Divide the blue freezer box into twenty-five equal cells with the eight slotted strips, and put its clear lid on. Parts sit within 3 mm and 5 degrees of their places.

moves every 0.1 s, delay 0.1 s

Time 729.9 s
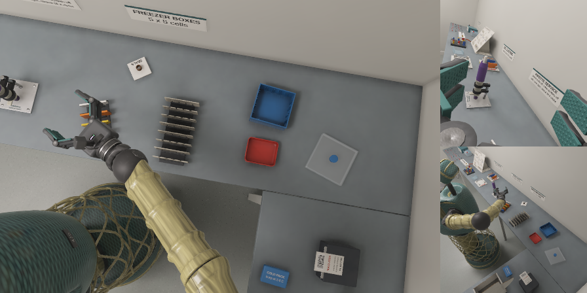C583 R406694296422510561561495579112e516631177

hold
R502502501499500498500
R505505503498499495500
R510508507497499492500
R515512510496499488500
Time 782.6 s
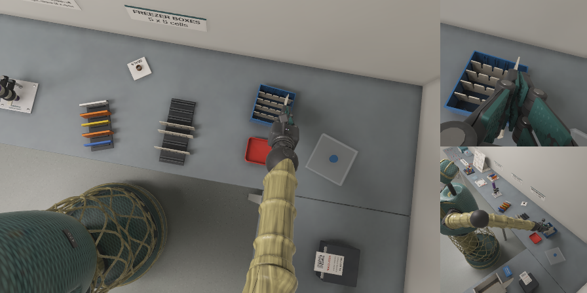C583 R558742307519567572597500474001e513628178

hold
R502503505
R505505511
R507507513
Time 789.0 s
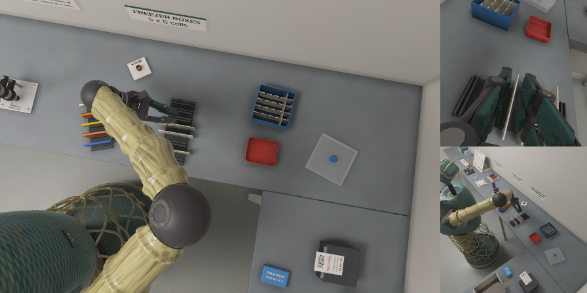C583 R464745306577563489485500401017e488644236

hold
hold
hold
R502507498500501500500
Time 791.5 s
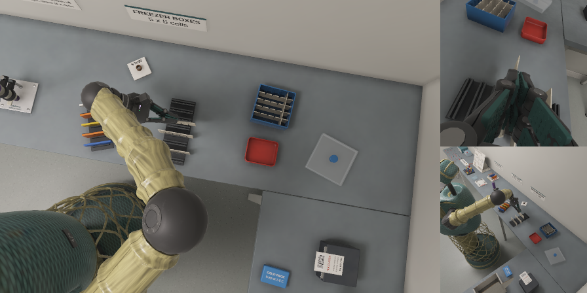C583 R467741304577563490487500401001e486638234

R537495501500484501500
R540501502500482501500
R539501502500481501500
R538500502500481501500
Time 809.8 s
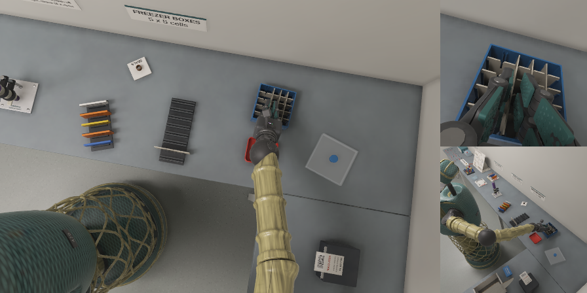C583 R549759316519563575597500475013e528659172

R500492501
R499482500
R495471499500502500500
R488467497500505500500
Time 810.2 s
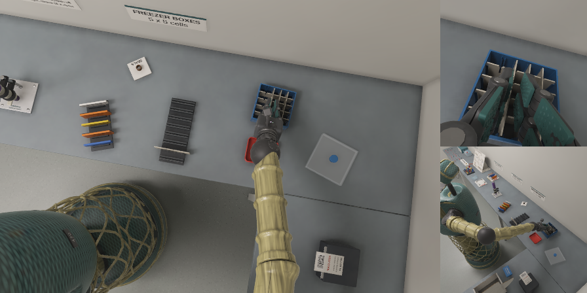C583 R549755316520563575597500475013e527655172

R477476492499511500500
R466489488499516500500
R461495487500519500500
R460495488501519500500
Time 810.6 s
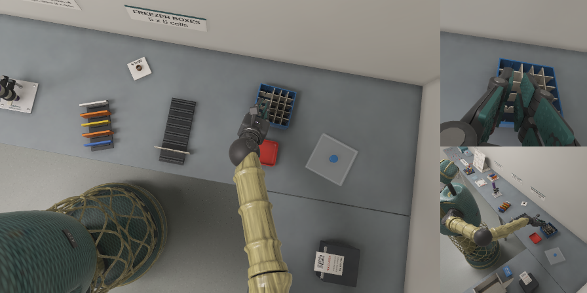C583 R538746312533563570590500457013e527653166

R459495488500519500500e498500513
R459497487500519500500e495495521
R458498487500519500500
R459499487500520500500
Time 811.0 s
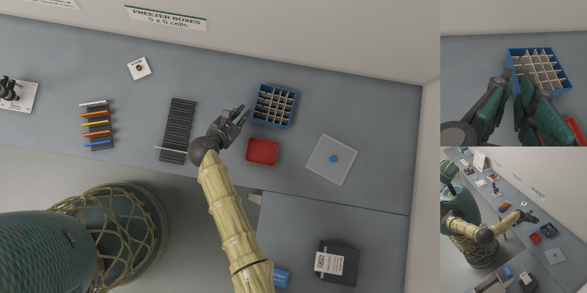C583 R521744306551563559575500434013e527654169

R459500487499520500500
R458501487499519500500
R458501487499519500500
R459502486499520500500
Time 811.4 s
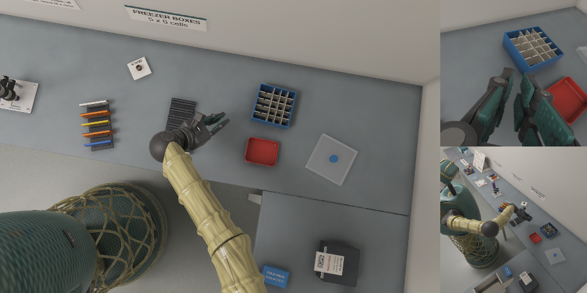C583 R503743300566563542553500415013e523652183

R459502487500520500500
R458503487500520500500
R458503486499520500500
R458503486499519501504e476497544
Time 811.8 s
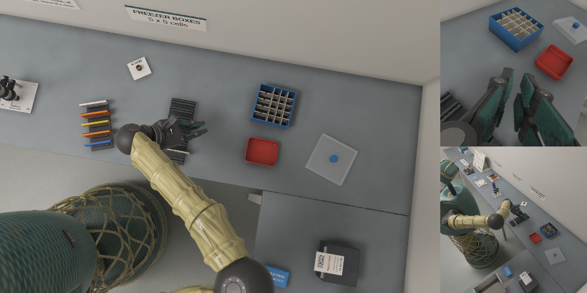C583 R486743294575563521527501404013e517653201

R457503487499519501500e467482545
R458503487499520500500e459473546
R460503488499519500500e456470541
R465503489500516500500e457471534
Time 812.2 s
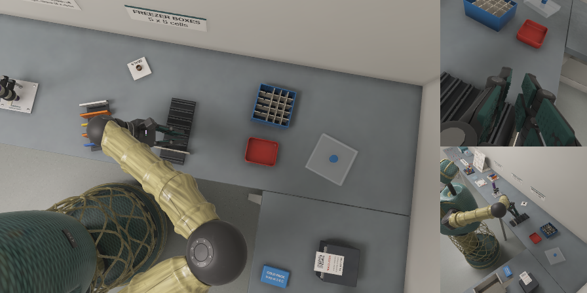C583 R468744288578563500499501400017e504647219

R474503491500512500500e467479524
R483502494499509501500e479487515
R492501497e490494507
hold
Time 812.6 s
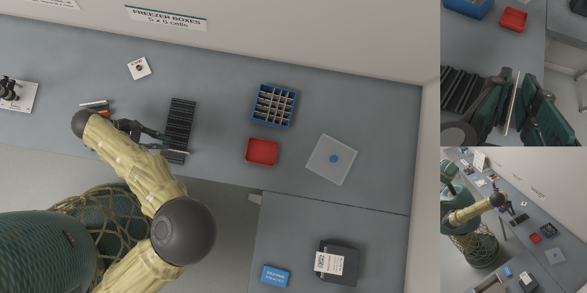C583 R458745284577563487483500401017e490638230

R500500500
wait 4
R501501500
hold
hold
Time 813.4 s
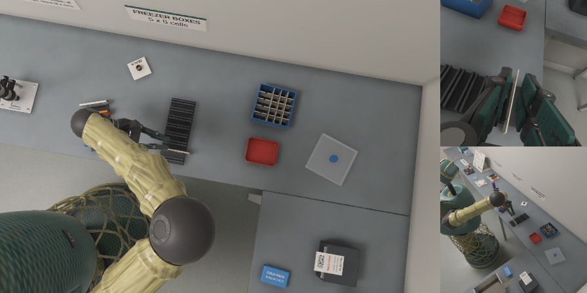C583 R458745284576563487483500401017e489637230

hold
R501506496e492493502
R503514494e485488506
R503520494e490497508
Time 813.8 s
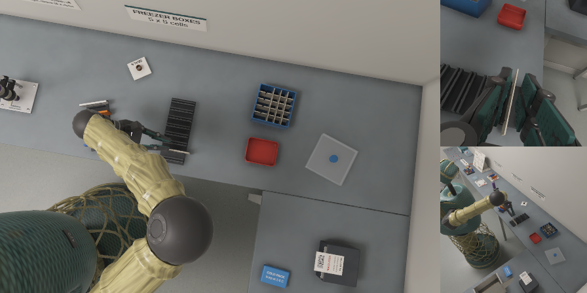C583 R459747283577563487483500401017e488636231

R502523494
R502522496500501500500
R501517498
R499510500
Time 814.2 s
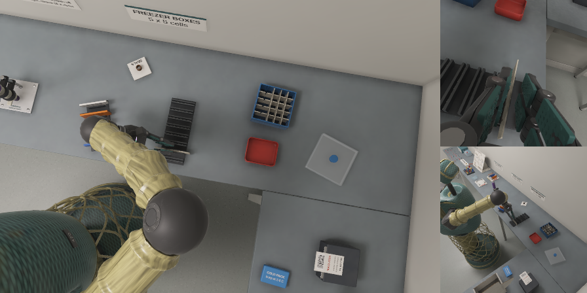C583 R460756281577563486482500402017e486638234

hold
hold
R500500500501500500483
R500500500
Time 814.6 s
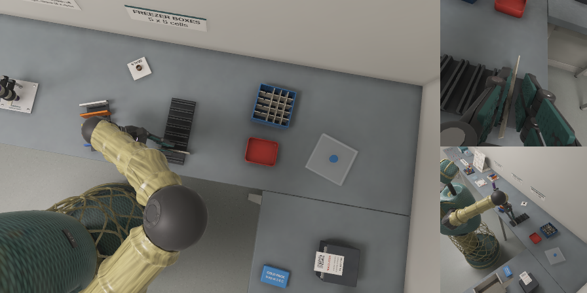C583 R460758281577563486482500402017e485640236

hold
hold
hold
hold
R500492500
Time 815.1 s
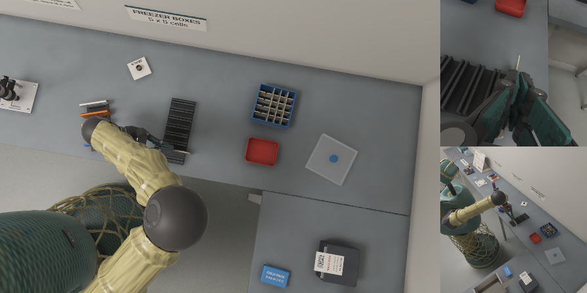C583 R460758281577563486482501402001e486640235

R500482500
R500470500
R501462500499499500500
R508463503499495501500
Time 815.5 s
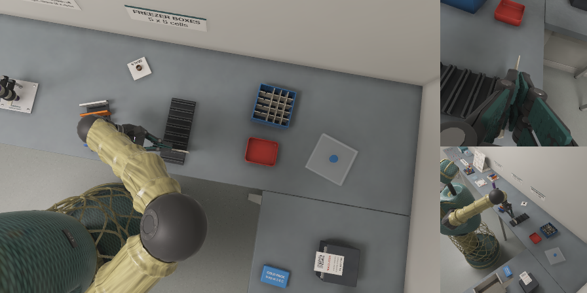C583 R460749281577563487482501402001e486635232

R518470506500491501500
R528483509501487500500
R534494512500483500500
R536500513500481500500
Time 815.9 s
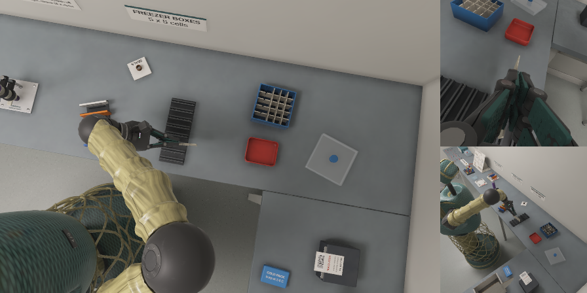C583 R469738284577564498498500400001e489625221

R537501513500481501500
R537501513501481501500
R537500513501481501500
R536500513500481501500
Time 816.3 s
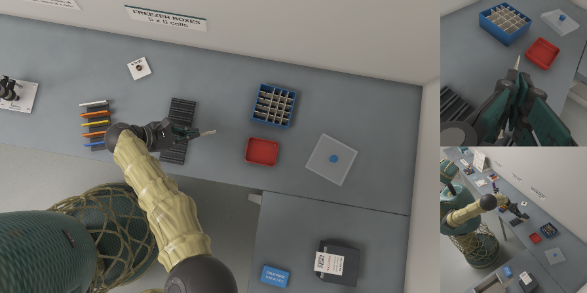C583 R485739290574565519525500403001e498624208

R536500512500481500500
R536500512500481500500
R536500513500481501500
R536501513500481501500
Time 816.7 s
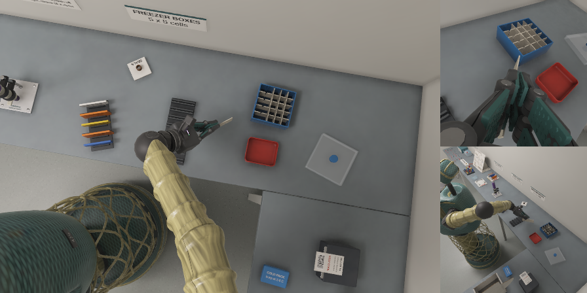C583 R501738296565565538551500414001e507625193

R536502513500481501500
R536502512500481501500
R536502512500481501500
R536503512500481501500
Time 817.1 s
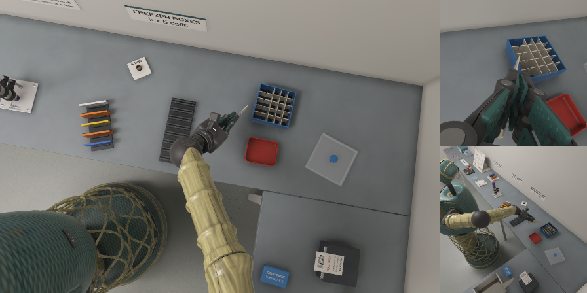C583 R516739302551567554572500431001e514629179

R536504513500481500500e507507483
R536505513500481500500e503503491
R535505513500481501500
R532505512499483501500
